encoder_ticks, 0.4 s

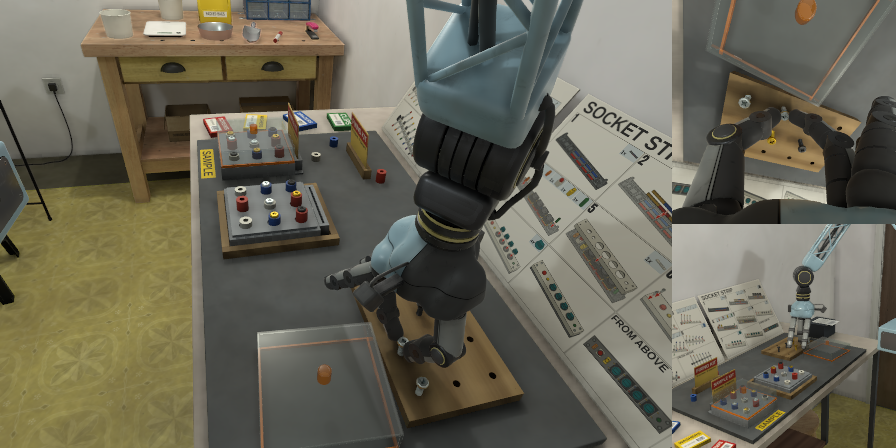R joints 29 43 42 120 -46 35 -70, 607 61 64, -2 5 -100, -42 91 6, 9, tips 0 -16 176, 30 116 164, 0 16 178, -30 118 163. Torso joints 566. Camera 434 -233 483, 19 77 -61, 98 -18 7
2379,2543,2525,3415,1524,2445,1255,9,0,-16,176,30,116,164,0,16,178,-30,118,163,566

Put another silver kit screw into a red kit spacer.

2407,2515,2569,3419,1552,2477,1235,0,0,-9,173,30,103,173,0,5,173,-30,105,171,566
